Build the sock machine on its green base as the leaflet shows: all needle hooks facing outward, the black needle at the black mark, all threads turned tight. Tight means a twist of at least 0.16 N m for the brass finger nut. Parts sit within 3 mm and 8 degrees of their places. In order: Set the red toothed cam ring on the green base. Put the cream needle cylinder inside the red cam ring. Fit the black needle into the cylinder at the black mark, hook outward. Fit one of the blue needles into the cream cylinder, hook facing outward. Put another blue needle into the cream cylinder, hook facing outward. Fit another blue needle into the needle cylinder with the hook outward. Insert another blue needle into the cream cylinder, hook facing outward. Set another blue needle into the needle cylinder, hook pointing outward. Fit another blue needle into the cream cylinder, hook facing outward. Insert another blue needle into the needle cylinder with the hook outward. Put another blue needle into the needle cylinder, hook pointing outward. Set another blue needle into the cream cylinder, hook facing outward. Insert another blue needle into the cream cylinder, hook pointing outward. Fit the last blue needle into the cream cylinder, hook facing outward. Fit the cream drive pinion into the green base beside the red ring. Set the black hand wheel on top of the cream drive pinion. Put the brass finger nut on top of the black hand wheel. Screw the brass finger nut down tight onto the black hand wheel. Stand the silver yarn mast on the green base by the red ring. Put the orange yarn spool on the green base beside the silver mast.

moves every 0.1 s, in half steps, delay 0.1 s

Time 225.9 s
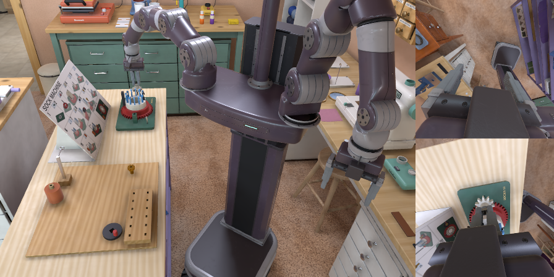C540 R410705607501600500599500513013e445608564 L587654383499600500414499551094e579543426

hold
hold
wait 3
R500498496
R501498493
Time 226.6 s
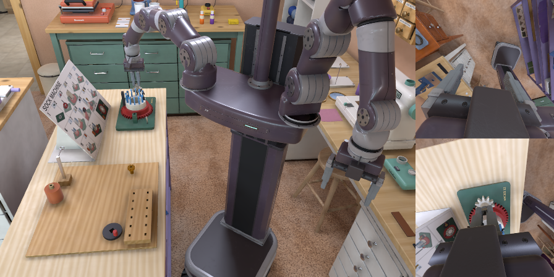C540 R410705608500600500599500513013e445608564 L587654383499600500414499551094e579543426

hold
hold
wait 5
R500498500
R500502500500498500500
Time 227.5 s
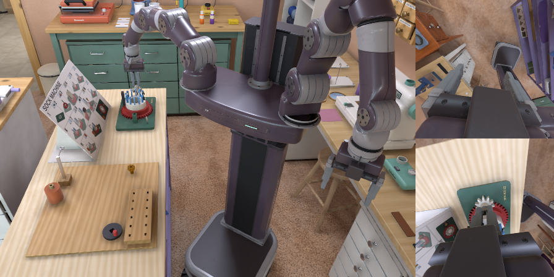C540 R410705607500600500599500513013e445608563 L587654383499600500414499551094e579543426

R499506498
R501508497
R501508497
R502508499
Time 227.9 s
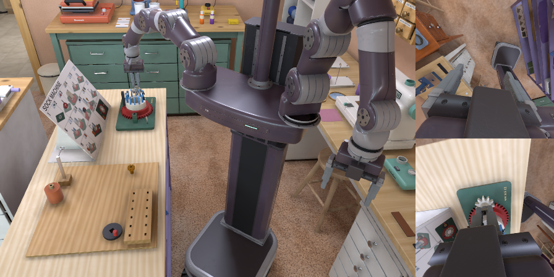C540 R410707607501600499599500514013e445610564 L587654383499600500414499551094e579543426

R500508500
R502510499
R501510497
R501508497
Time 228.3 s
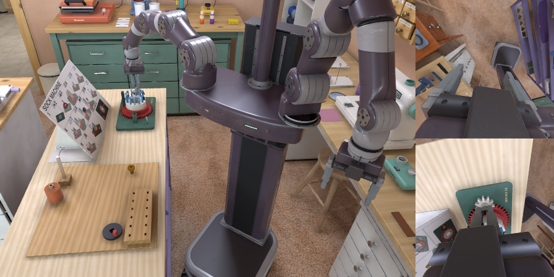C540 R410709607501600499599500514013e445612564 L587654383499600500414499551094e579543426

R501508497
R501508497
R501508497
R501508497
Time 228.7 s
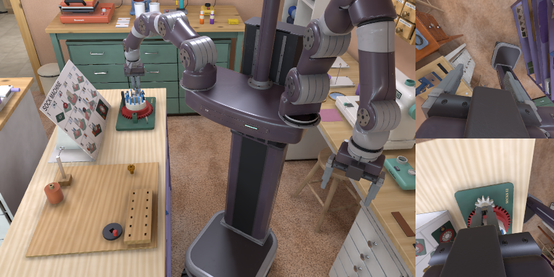C540 R410712607500600500599500514013e445614564 L587654383499600500414499551094e579543426

R501510497
R501510497
R501508497
R501508497
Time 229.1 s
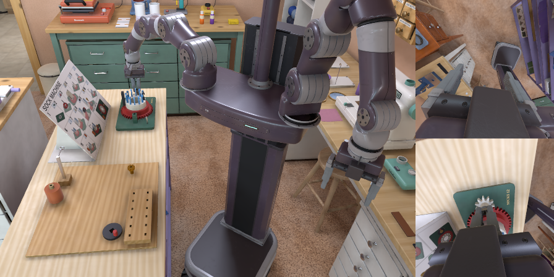C540 R410714607501600500599500514013e444616564 L587654383499600500414499551094e579543426

R501508497
R501510497
R501508497
R501508497
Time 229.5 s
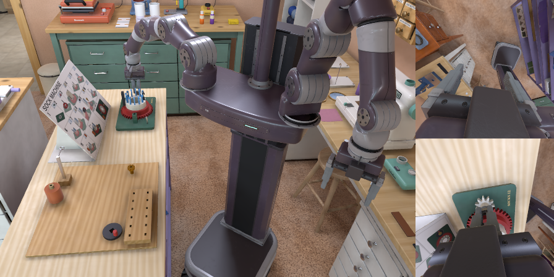C540 R410716607501600500599500514013e444618564 L587654383499600500414499551094e579543426

R501508497
R501510497
R501508497
R501508497
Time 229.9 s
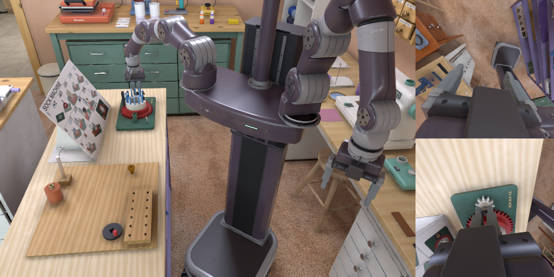C540 R410719607500600500599500514013e444620564 L587654383499600500414499551094e579543426

R501508497
R501508497
hold
hold
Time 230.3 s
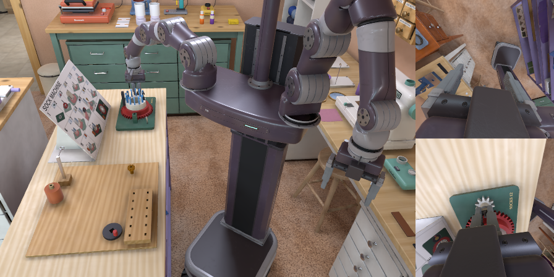C540 R410720607500600500599500514013e444622564 L587654383499600500414499551094e579543426

hold
R499498498
hold
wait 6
R501498497500500500510
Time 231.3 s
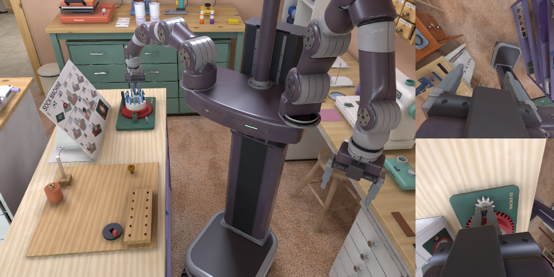C540 R410720607501600500599500514013e444622564 L587654383499600500414499551094e579543426

hold
hold
hold
hold
R502492499
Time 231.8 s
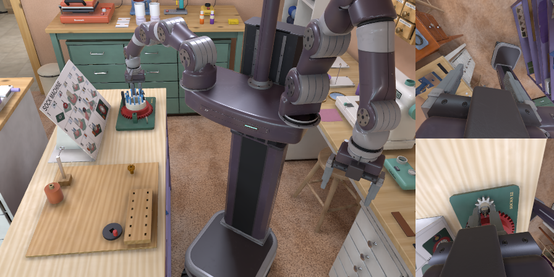C540 R410720607501600500599499514023e444622564 L587654383499600500414499551094e579543426

R502486499
R502474499
R503458496
R501432488500494500500
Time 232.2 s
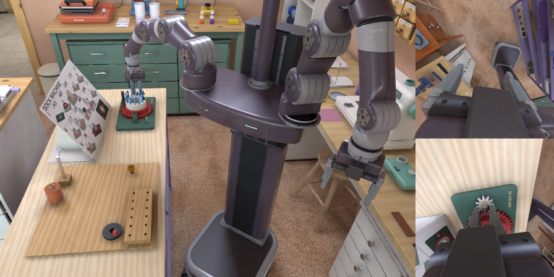C540 R410717607500600500599500514023e444620564 L587654383499600500414499551094e579543426

R503408474500486500500
R505406446500468500500
R507422411500448500500
R511450387499434498500
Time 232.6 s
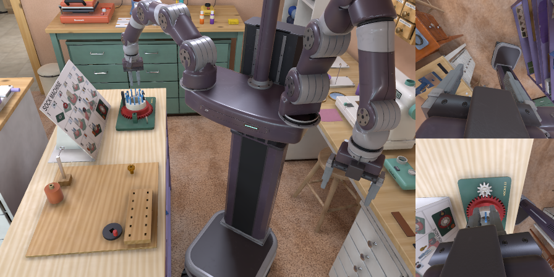C540 R410700599500600501595500530023e445601561 L587654383499600500414499551094e579543426

R512474376497426499500
R511492374496424497500
R511502374499424498500
R511508374499424498500
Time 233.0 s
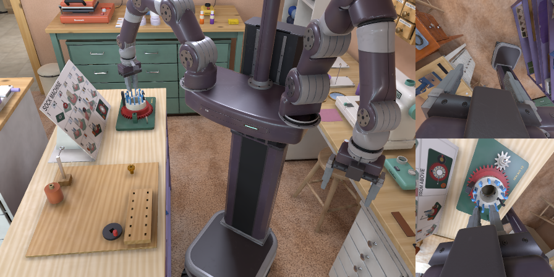C540 R412695574500600501567500574023e444584548 L587654383499600500414499551094e579543426

R511508374497424499540
R511508374497424499540
R513508373497424499540
R514508375497424499522
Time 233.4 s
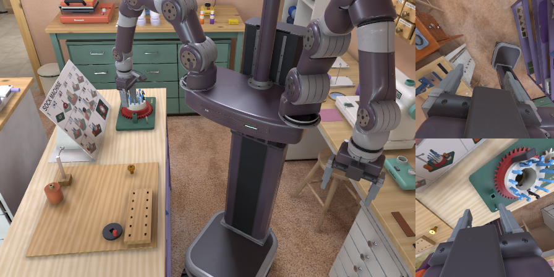C540 R415697548500600501519499598063e442579534 L587654383499600500414499551094e579543426

R514508375497424499500
R512508376497424499500
R511508374498424501500
R511508374498424501500
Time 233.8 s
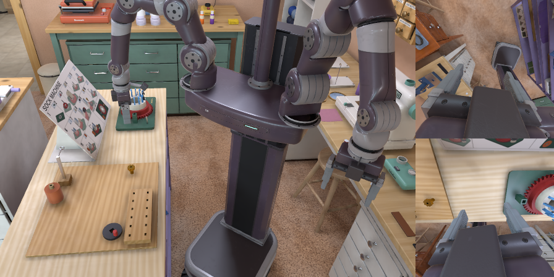C540 R417699523500600501464500593085e439576519 L587654383499600500414499551094e579543426

R513508373497424499500
R513510373497424499500
R513510373497424499500
R512510376498424501500
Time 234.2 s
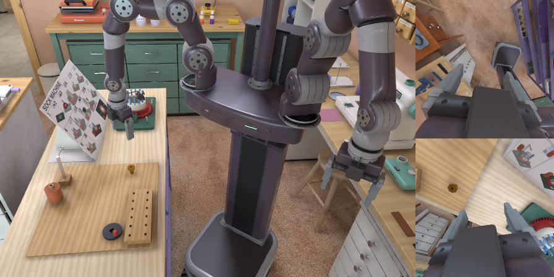C540 R419701496500600501421500561085e437577501 L587654383499600500414499551094e579543426

R512508376498424501500
R514510375497424499500
R513510373497424499500
R513512373497424499500
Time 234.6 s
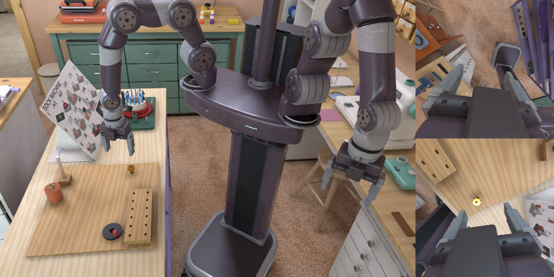C540 R421703471500600501401500511085e439579481 L587654383499600500414499551094e579543426

R514512375497424499500
R512514376497424499500
R512514376497426499500
R513516378497426499500
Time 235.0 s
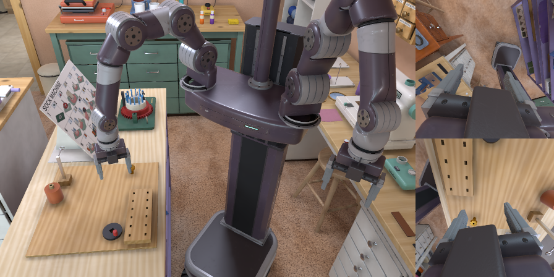C540 R423706445500600501410501457085e444585464 L587654382499600500414499551094e579543426

R513518378497424499500
R514522379497426499500
R512526380498426501500
R510530399496438502500
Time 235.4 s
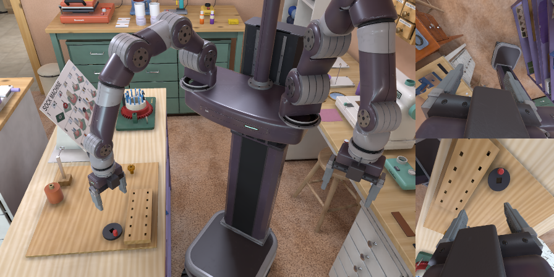C540 R426710419500600502444502417085e448594450 L587654382499600500414499552094e579543426

R508536422496452500500
R506536454497472499500
R503532483498488501500
R499520498
